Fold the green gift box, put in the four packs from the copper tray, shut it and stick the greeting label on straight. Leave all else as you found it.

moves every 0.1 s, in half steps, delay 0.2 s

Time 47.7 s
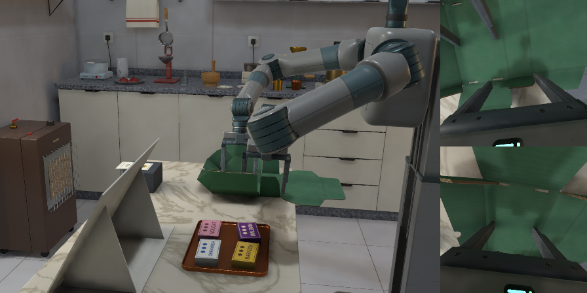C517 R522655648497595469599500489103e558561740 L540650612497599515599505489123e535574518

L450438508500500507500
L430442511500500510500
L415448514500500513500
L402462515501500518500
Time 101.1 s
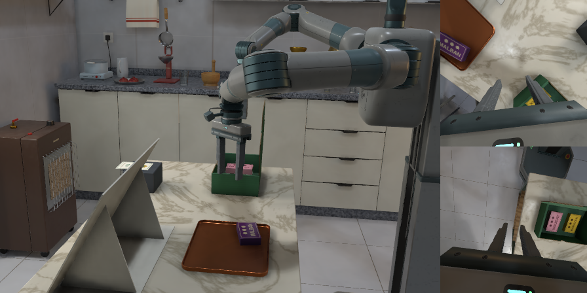C517 R528609708500600500489500401035e584510764 L512632588500600500424500565068e535540507

L545498369500444500500e590504395
L554500373498444499500e594502400
L555508374498444499500
L548516374498444499500
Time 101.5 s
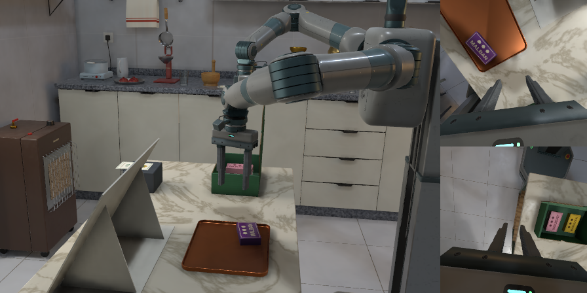C517 R528609707500600500489500401035e584510764 L517632565500600501407500537068e551540487

L532530372498444499500
L518538379498448499500
L509530414498464499500
L505516456
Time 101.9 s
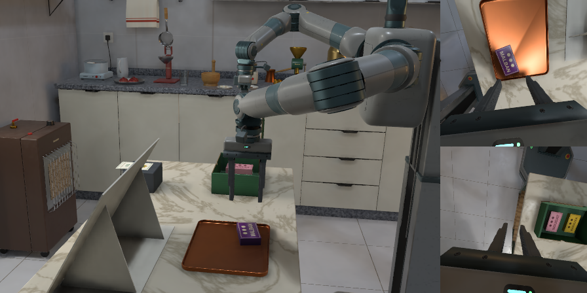C517 R529609707500600500489500401035e583510764 L524637541500600501400500501068e569542474

L502504487499494502500
hold
hold
hold
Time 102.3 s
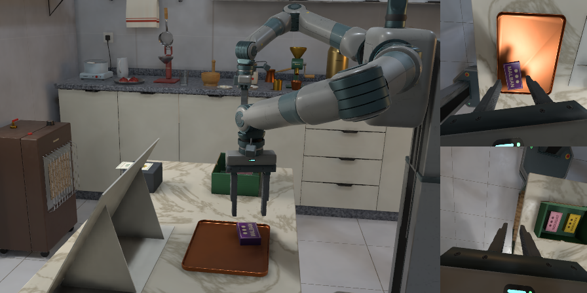C517 R528609707500600500489500401035e583510764 L525639536500600500400500493068e573543471

hold
hold
L502496504
hold
hold
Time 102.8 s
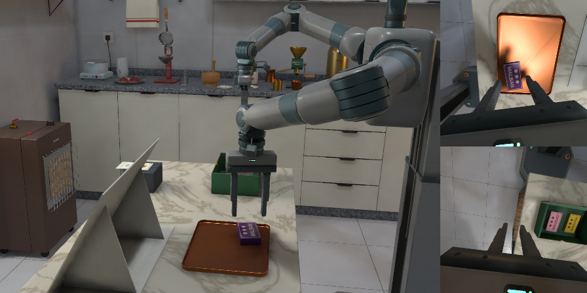C517 R528609707500600500489500401035e583510764 L525639536500600500400500493068e573543471

hold
hold
L502532501500502500500
L503562500500504500500e477512515
L504582501e471518519
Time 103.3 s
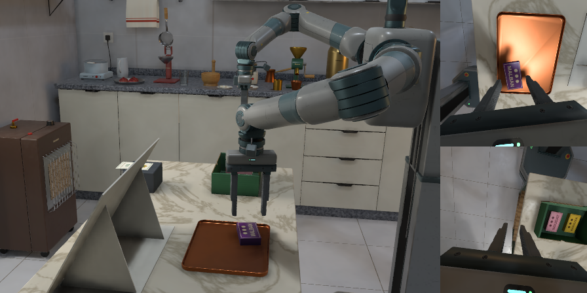C517 R528609707500600500489500401035e583510764 L524640536500600500400500493068e572543471

L503574500e475520517
L503548500
L504524501
hold
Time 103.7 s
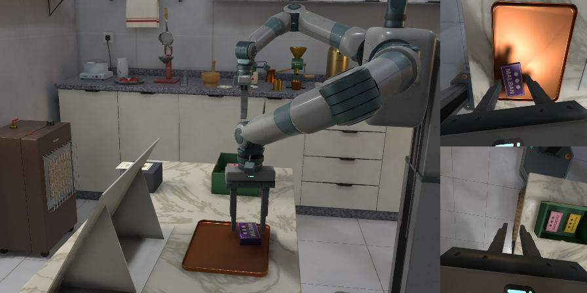C517 R528609707500600500489500401035e583510764 L525652536501600500400501495068e569547474

hold
hold
L502498501500500500479
hold
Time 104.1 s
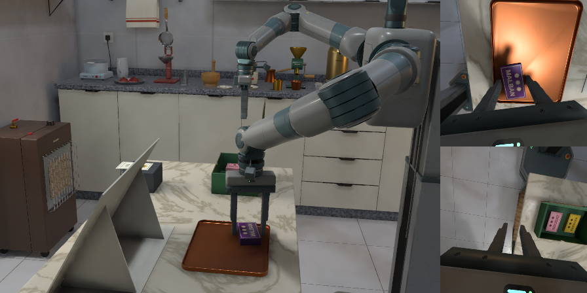C517 R528609707500600500489500401035e583510764 L525653536500600500400500495068e568547474

hold
hold
L500490500
L500456500
L502424501
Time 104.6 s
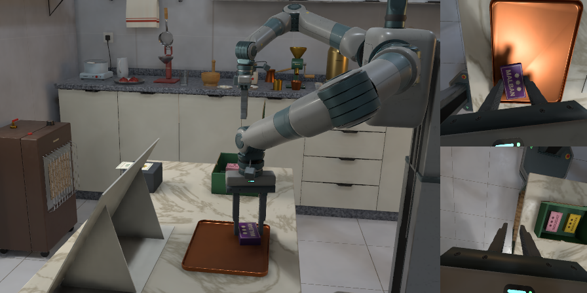C517 R528609707500600500489500401035e583510764 L525653536500600500400500495055e568547474

L503428500
L504454501
hold
hold
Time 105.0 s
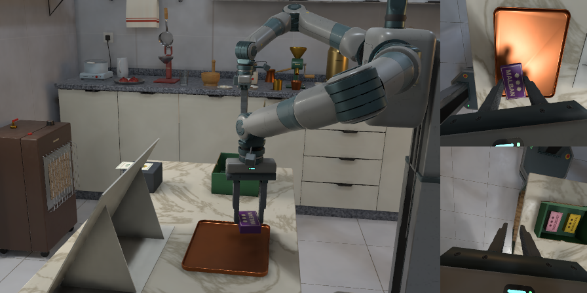C517 R529609707500600500489500401035e583510764 L525643536500600500400500495055e572544472

hold
L502498501
L502484521500512500500
L499458559500534500500
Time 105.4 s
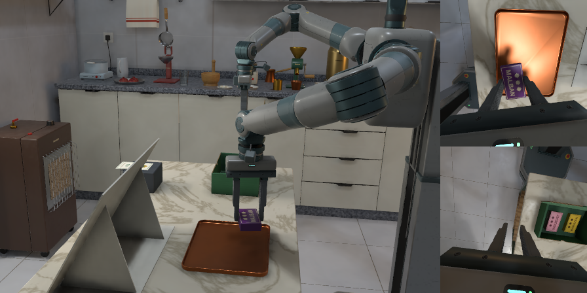C517 R528609707500600500489500401035e583510764 L525643536500600500400500495055e572544472

L496440596499556502500e430478545
L495436621500570500500e409472562
L497448632500574500500
L496464636500574500500
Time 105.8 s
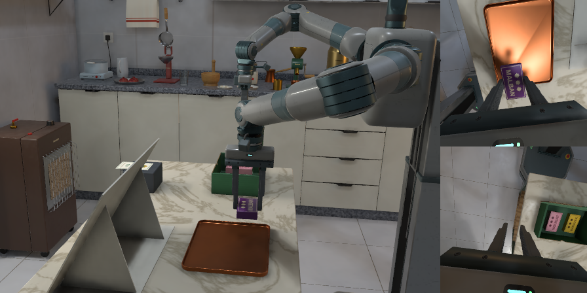C517 R528609707500600500489500401035e583510764 L524634551500600500403500526055e563541478

L498480640500574500500
L497490642500572500500e395494612
L496496644500572500500e400496622
L496498644502572501500e408492628
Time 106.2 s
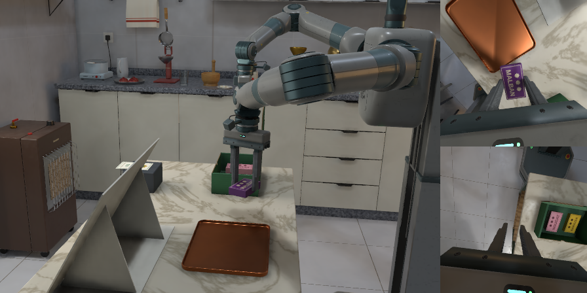C517 R528609707500600500489500401035e583510764 L523631572500600499420501560055e545539494

L496498644503572500500
L496496644503572500500
L497498642502572501500
L497498642502572501500
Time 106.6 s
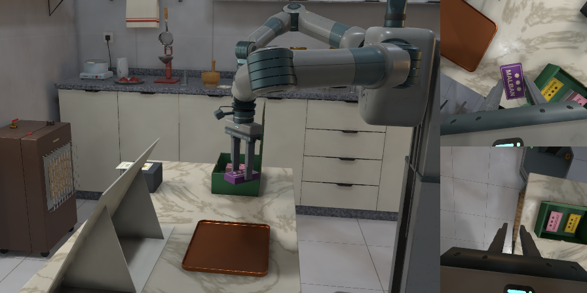C517 R528609708500600500489500401035e583509764 L522631596501600500451501587055e530538515

Re497504498 L495500641502572501500e452502639
L497502639502574501500e461504640
L496526619502564501500e472518621
L499562586502544501500e484548593
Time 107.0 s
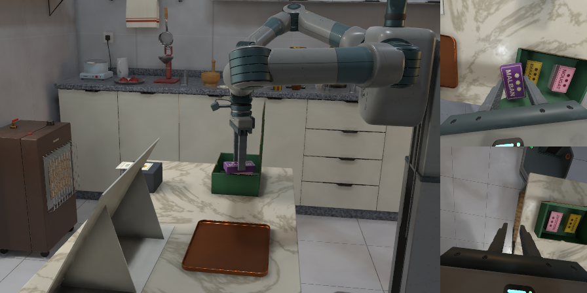C517 R528609708500600500489500401035e583510764 L520631620500600499492501600055e522539539

L500588547502522501500e493564560
L501586518e499560532
L500562503502502501500e501542516
L501532496
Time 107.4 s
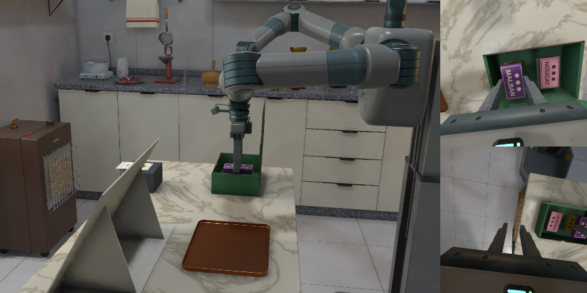C517 R528609708500600500489500401035e584510764 L520643632500600499512501599055e519547552

L502512497500500500513
hold
hold
hold
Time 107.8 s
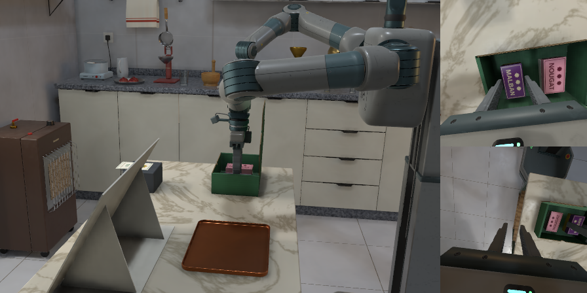C517 R529609708500600500489500401035e584510764 L520647631500600500512500599068e520549552

hold
hold
hold
hold
L501500496
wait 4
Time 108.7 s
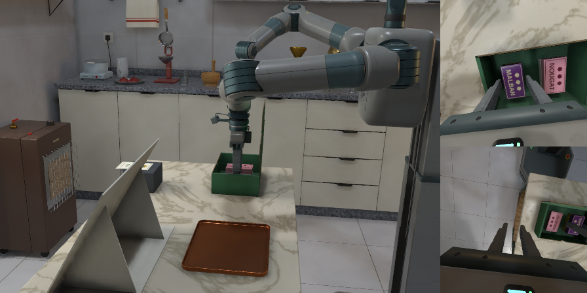C517 R528609708500600500489500401035e584510764 L520648631500600499512501599068e520549552

R506490485500514500500 L502454497
R510482473500528500500 L501414496502502501497
R513476462500538500500 L500388487502516501500
R514474461500540500500 L499394474500534500496
R513474460500542500500 L497410463498552499500
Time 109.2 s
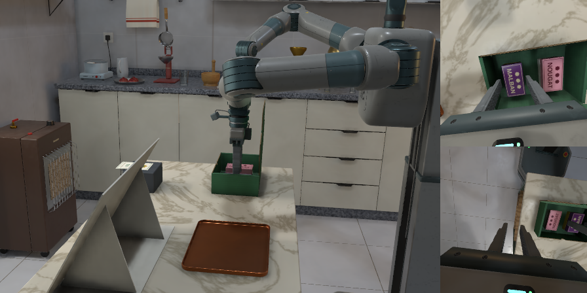C517 R529608705500600500477500403035e583508763 L520637631499600500514500599065e520543549

R513474460500542500500 L493422455498564499496e509444457
R513476460500542500500 L494428451498572499500
R514478461500542500500 L494430448500576500497
R517478460500542500500e485474474 L494430448500576500500
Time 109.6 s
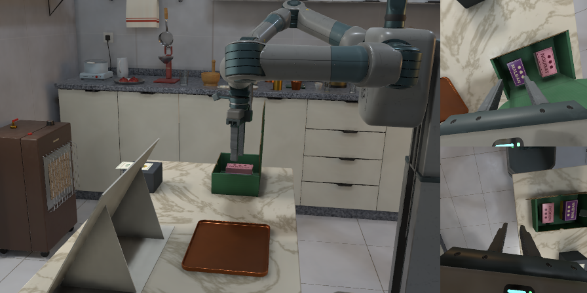C517 R531604699500600500457500410035e581504760 L519624625500600500542500591058e521533542

R519480461500542500500 L494432448500576500496
R520482463500542500500 L495432449498576499500
R523486465500540500500 L498436452498576499496
R525488466500540500500 L508442456498576499500
